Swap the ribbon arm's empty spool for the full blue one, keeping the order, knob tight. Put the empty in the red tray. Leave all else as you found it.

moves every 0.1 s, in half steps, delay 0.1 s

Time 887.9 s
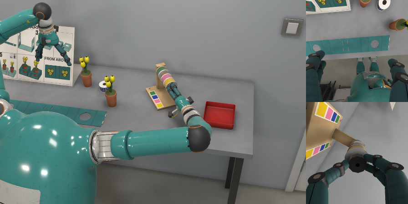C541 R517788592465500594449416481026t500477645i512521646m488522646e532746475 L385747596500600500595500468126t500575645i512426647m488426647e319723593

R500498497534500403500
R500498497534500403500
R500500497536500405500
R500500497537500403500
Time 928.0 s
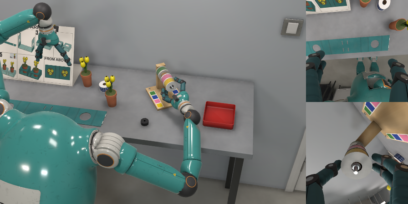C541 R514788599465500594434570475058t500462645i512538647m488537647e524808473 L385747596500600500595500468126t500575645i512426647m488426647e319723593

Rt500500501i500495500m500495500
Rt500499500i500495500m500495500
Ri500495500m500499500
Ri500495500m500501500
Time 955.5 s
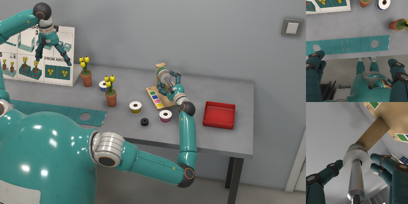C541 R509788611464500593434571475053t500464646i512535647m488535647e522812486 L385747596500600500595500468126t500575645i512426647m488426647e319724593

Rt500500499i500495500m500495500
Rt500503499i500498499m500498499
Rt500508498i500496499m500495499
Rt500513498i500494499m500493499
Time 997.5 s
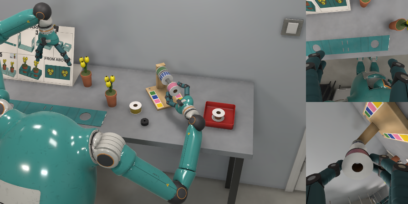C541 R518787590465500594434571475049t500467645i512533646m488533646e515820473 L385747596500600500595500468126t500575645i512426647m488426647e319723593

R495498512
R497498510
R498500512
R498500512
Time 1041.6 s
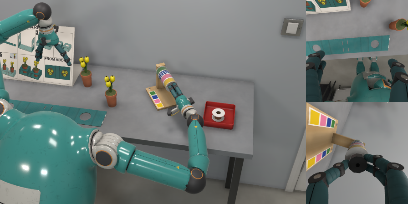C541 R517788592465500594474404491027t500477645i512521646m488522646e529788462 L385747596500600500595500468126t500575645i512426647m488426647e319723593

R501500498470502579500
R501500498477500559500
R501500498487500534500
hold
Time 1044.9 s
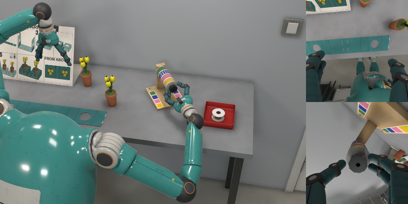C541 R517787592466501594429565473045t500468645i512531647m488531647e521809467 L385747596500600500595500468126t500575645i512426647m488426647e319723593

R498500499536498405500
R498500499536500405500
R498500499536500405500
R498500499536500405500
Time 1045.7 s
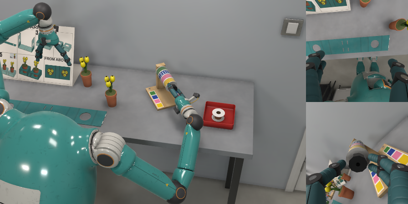C541 R516787591465500594559578521045t500468645i512531647m488531647e513822474 L385747596500600500595500468126t500575645i512426647m488426647e319723593

R499500502536500405500
R500500500530498421500
R500502500523498441500
R500502500513500466500
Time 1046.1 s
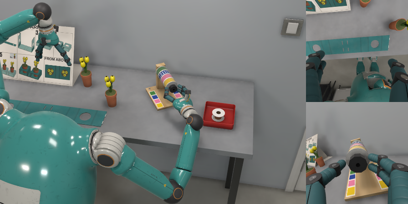C541 R516788591465501594593517534045t500468645i512531647m488531647e511825477 L385747596500600500595500468126t500575645i512426647m488426647e319723593

hold
R500500500500500497500
R500500500500500500500
Rt500502500i500497500m500498500
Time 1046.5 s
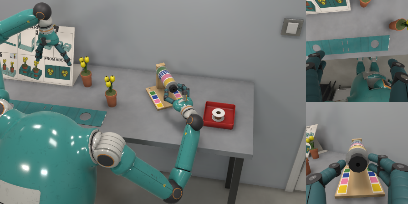C541 R516788591465501594594500535045t500468645i512531647m488531647e510825478 L385747596500600500595500468126t500575645i512426647m488426647e319723593

Rt500505500i500495500m500495500
Ri500495500
Rt500505500i500495500m500495500
Rt500505500i500495500m500495500
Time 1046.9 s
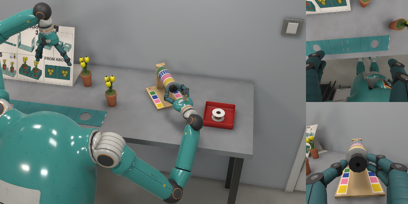C541 R516788591465501594594500535037t500472645i512526647m488527647e510825478 L385747596500600500595500468126t500575645i512426647m488426647e319723593

Rt500505500i500495500m500495500
Rt500505500i500499500m500495500
Rt500499500m500495500
Rt500507498i500493498m500495499
Rt500515494i500486495m500489496
Rt500518493i500485495m500488495
R500500500494500516500t500517494m500488496
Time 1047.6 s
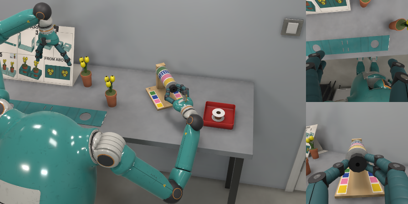C541 R516788591466501594594501534028t500477645i512523647m488522647e510825478 L385747596500600500595500468126t500575645i512426647m488426647e319723593

R500500500486500538500i500486496
R500498500477500562500e504496495
R500498500470500582500
R500498500466500594500
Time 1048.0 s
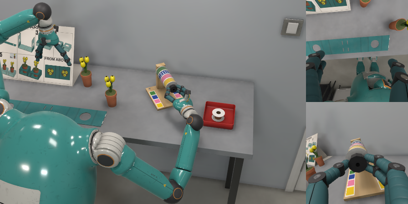C541 R516788591465501594590529533027t500478645i512523646m488521646e511825477 L385747596500600500595500468126t500575645i512426647m488426647e319723593

R500498500464500595500t500517494i500485496m500487496
R500498500464502595500t500520493i500483495m500486496
R502498501463502597500t500522491i500481494m500484494
R502498501464500595500t500523490i500480493m500483494
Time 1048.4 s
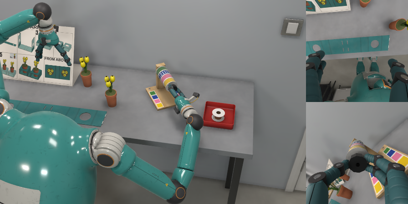C541 R516787591465501594555581520027t500478645i512523646m488521646e514821474 L385747596500600500595500468126t500575645i512426647m488426647e319723593

R502500501464500595500
R502500501465500598500t500522491
R502500501464502595500
R502500501464502595500
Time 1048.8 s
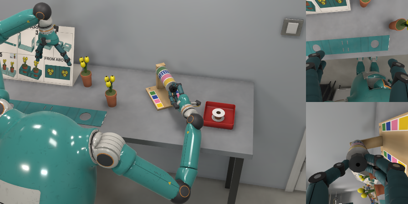C541 R517787592465501594476597491027t500478645i512523646m488521646e518816471 L385747596500600500595500468126t500575645i512426647m488426647e319723593

R500500503464500595500
R502500501466500597500
R500500500465502598500e516468487
R500500500464502595500
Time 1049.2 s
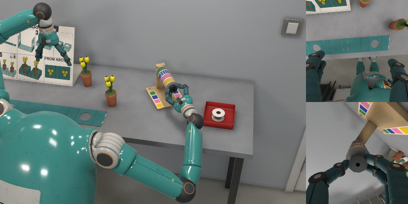C541 R517787592465501594420552470026t500478645i512523646m488521646e522808467 L385747596500600500595500468126t500575645i512426647m488426647e319723593

R500500500464500595500
R500500500464500595500
R500500500464500595500
R500500500464502595500
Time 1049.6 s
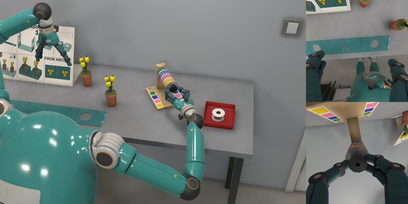C541 R517787592465501594409477466026t500478645i512523646m488521646e526800464 L385747596500600500595500468126t500575645i512426647m488426647e319723593

R500500500464502595500
R499500502464502595500
R499502502464500595500
R497500500464500595500
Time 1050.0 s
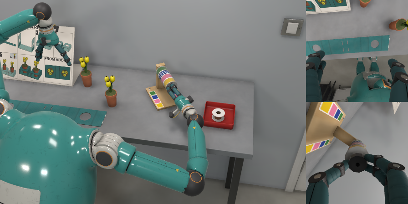C541 R517788592466501594449416482026t500478645i512523646m488521646e529791463 L385747596500600500595500468126t500575645i512426647m488426647e319723593

R497500500466502594500
R497500500471502578500
R500500500478500557500
R500500500487500534500
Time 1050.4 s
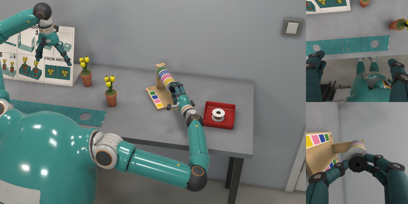C541 R517788592466501594514401506026t500478645i512523646m488521646e530784462 L385747596500600500595500468126t500575645i512426647m488426647e319723593

hold
hold
R500500500500500500500t500520492i500484495m500486495
Rt500508497i500493498m500494498
Rt500499500i500501500m500501500
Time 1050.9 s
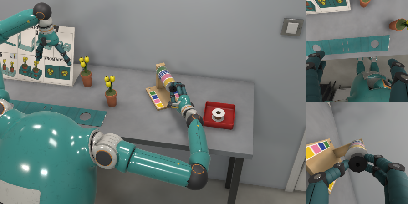C541 R517788592466501594529405511028t500477645i512523646m488521646e531782463 L385747596500600500595500468126t500575645i512426647m488426647e319723593

Rt500498500i500502500m500502500
Rt500497500i500503500m500503500
Rt500497500i500504500m500504500
Rt500493500i500507500m500508500
Ri500505500
hold
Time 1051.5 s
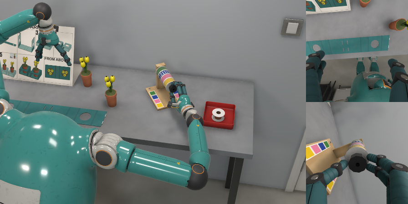C541 R517788592466501594529405511040t500471645i512529647m488528646e531782463 L385747596500600500595500468126t500575645i512426647m488426647e319723593

hold
R500500500501500498500
R500500500506500484500
R502498501512500463500
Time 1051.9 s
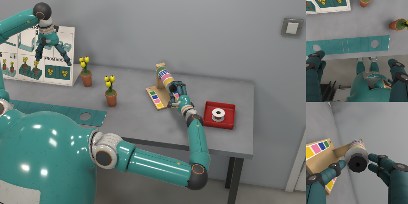C541 R517788592466501594527404510045t500468645i512531647m488531646e531783462 L385747596500600500595500468126t500575645i512426647m488426647e319723593

R502498501523498438500
R500498500531498416500
R500500500534500406500e489540501
R500500500536500405500
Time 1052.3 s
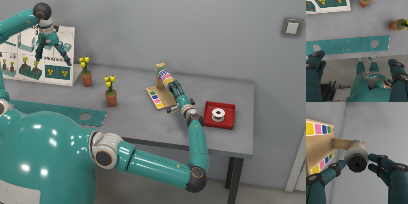C541 R517788592465501594476403492045t500468645i512531647m488531646e530786463 L385747596500600500595500468126t500575645i512426647m488426647e319723593

R500498500536500405500
R500500500536500405500
R500498500534498406500
R500498500534498406500
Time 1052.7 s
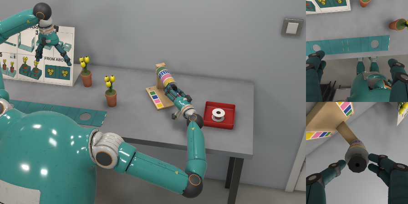C541 R517788592466500594420448471045t500468645i512531647m488531646e527795463 L385747596500600500595500468126t500575645i512426647m488426647e319723593

R500498500536500405500
R500498500536500405500
R500500500536500405500
R500500500536500405500
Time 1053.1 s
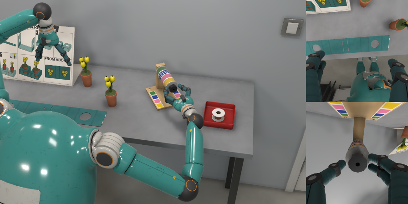C541 R517787592466501594409523466045t500468645i512531647m488531646e524804465 L385747596500600500595500468126t500575645i512426647m488426647e319723593

R498498499536500405500
R498498499536498405500
R500498500536498405500
R499500502536500405500
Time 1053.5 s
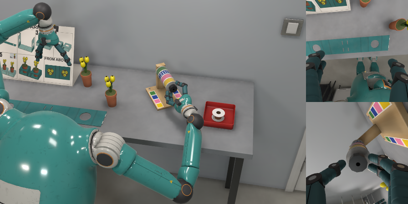C541 R517787592465500594449584481045t500468645i512531647m488531646e519813469 L385747596500600500595500468126t500575645i512426647m488426647e319723593

R497500500536500405500
R498502499536500405500
R500500500536500405500
R497502500536500405500
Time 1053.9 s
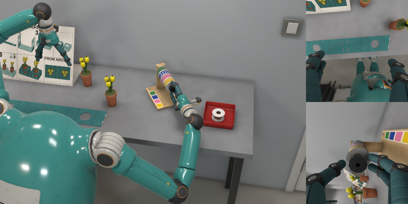C541 R517787592465500594510599503045t500468645i512531647m488531646e515819473 L385747596500600500595500468126t500575645i512426647m488426647e319723593

R498502499534500403500
R500500500536500405500
R500500500536498405500
R500502500534498406500
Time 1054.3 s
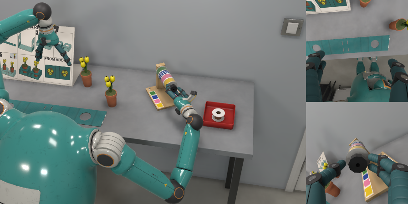C541 R516787592466500594578556528045t500468645i512531647m488531646e512823476 L385747596500600500595500468126t500575645i512426647m488426647e319723593

R500502500528500419500
R500502500522500440500
R500500500513500466500
R502500501505500488500
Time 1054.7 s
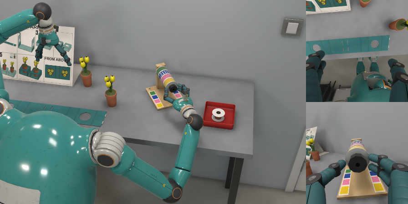C541 R516788592466501594594506534045t500468645i512531647m488531646e510825478 L385747596500600500595500468126t500575645i512426647m488426647e319723593

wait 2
Rt500502500i500498500m500498500
Rt500504500i500495500m500496500
Rt500504500
Rt500504500i500495500m500496500
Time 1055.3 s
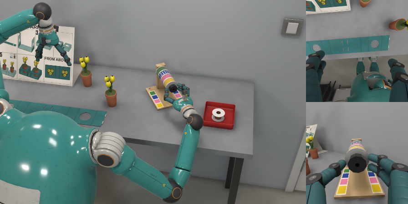C541 R517788592466501594594500534043t500470645i512529647m488530646e510825478 L385747596500600500595500468126t500575645i512426647m488426647e319723593

Rt500504500i500495500m500496500
Rt500504500i500495500m500496500
Rt500504500i500495500m500496500
Rt500501500i500495500m500496500
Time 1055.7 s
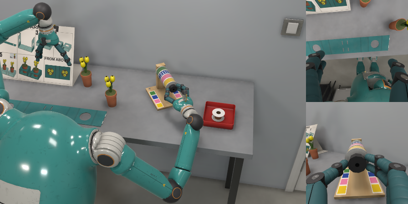C541 R517788592466501594594501534033t500474645i512524647m488525646e510825478 L385747596500600500595500468126t500575645i512426647m488426647e319723593

Rt500499500i500501500m500496500
R498500499494500516500t500507498i500495498m500496499
R498500499486500538500t500516495i500488496m500490497
R497500500477500562500t500520493i500485495m500487496e505498497
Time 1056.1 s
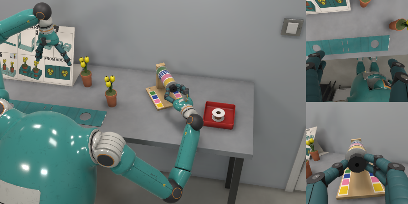C541 R517788592466501594593510534030t500476645i512522647m488523647e510825478 L385747596500600500595500468126t500575645i512426647m488426647e319723593

R500500500470500582500t500516495i500487496m500488496
R500498500466500594500t500516494i500486495m500487496
R500498500464500595500t500518493i500484495m500485495
R500498500464500595500t500520492i500482494m500484495
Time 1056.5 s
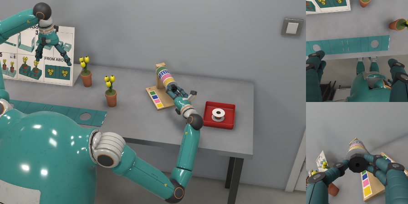C541 R516788592465501594568569525028t500477645i512522646m488523646e512824477 L385746596500600500595500468126t500575645i512426647m488426647e319723593

R500498500464500595500i500483494
R500498500464502595500
R500498500463502597500t500521491i500482494m500483494
R500498500464500595500
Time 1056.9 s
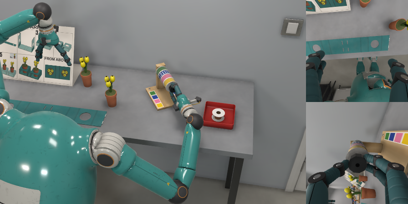C541 R516787592465501594513599504027t500477645i512522646m488522646e515819473 L385747596500600500595500468126t500575645i512426647m488426647e319723593

R500498500466500597500
R500498500466502597500
R502498501464502595500
R502498501464500595500
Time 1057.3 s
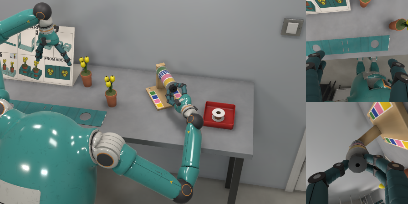C541 R517787592466501594437574476027t500478645i512522646m488522646e519813469 L385747596500600500595500468126t500575645i512426647m488426647e319723593

R502500501466500597500e516468487
R502500501464502595500
R502500501464502595500
R502500501464502595500
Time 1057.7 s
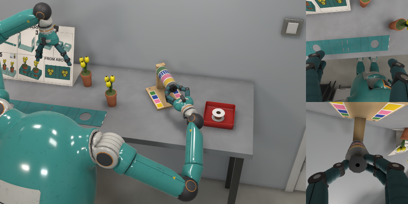C541 R517787592465501594407516465027t500478645i512522646m488522646e523805466 L385746596500600500595500468126t500575645i512426647m488426647e319723593

R502500501464502595500t500518493i500484495m500485495e515464492
R502500501464502595500t500521492i500482494m500483494
R502500501464500595500
R500500500464500595500
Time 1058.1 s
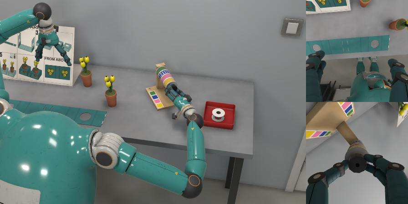C541 R517788592465501594429435474027t500478645i512521646m488522646e527797464 L385747596500600500595500468126t500575645i512426647m488426647e319723593

R500500500463502597500
R500500500463502597500
R500500500466502594500
R500500500471502578500
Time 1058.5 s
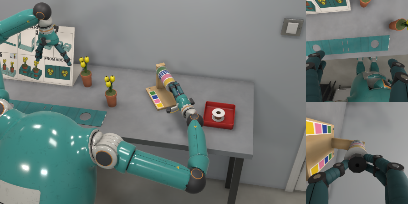C541 R517788592465501594492400498027t500477645i512521646m488522646e529788463 L385747596500600500595500468126t500575645i512426647m488426647e319723593

R500500500478500560500
R500500500487500534500
R500500500495500512500t500517494i500486496m500487496
Rt500514495i500488497m500489497
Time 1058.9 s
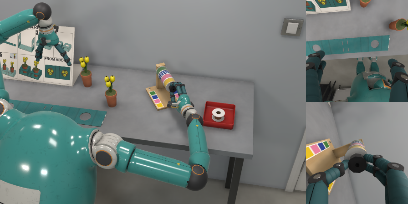C541 R517788592466501594529405511027t500477645i512521646m488522646e530784463 L385747596500600500595500468126t500575645i512426647m488426647e319723593

hold
Rt500513496i500490497m500490497
Rt500505499i500496499m500496499
Rt500499500i500501500m500501500
Rt500498500i500502500m500502500
Rt500497500i500503500m500503500
Rt500497500i500504500m500504500
Rt500494500i500508500m500507500
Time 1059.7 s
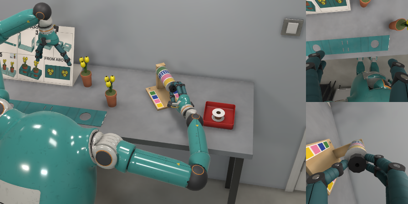C541 R517788592466501594529405511033t500474645i512524647m488525646e530784463 L385747596500600500595500468126t500575645i512426647m488426647e319723593

Rm500505500
hold
Ri500502500
Rm500501500
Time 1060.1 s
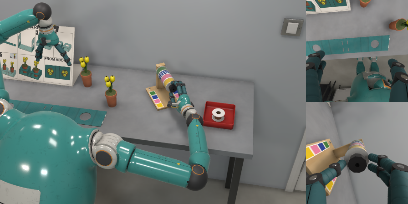C541 R517788592466501594529405511045t500468645i512531647m488530646e531783463 L385747596500600500595500468126t500575645i512426647m488426647e319723593

R501500498502500491500
R503500500507500480500
R503500500513500469500
R501500498517500457500
R500500500523500436500
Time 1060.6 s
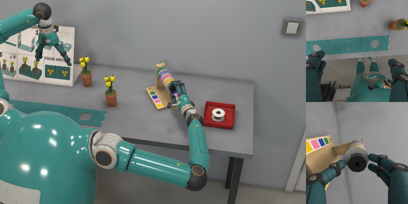C541 R517788592466501594519402508045t500468645i512531647m488531646e530785463 L385747596500600500595500468126t500575645i512426647m488426647e319723593

R502500501531498416500
R502500501534498406500
R502500501536500405500e487542503
R500498500536500405500
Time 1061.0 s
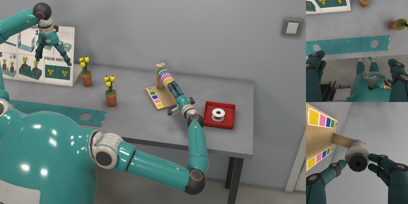C541 R517788592465501594459410485045t500468645i512531647m488531646e529791463 L385747596500600500595500468126t500575645i512426647m488426647e319723593

R500498500536500405500
R500498500536500405500
R500500500534500403500
R500498500534498403500
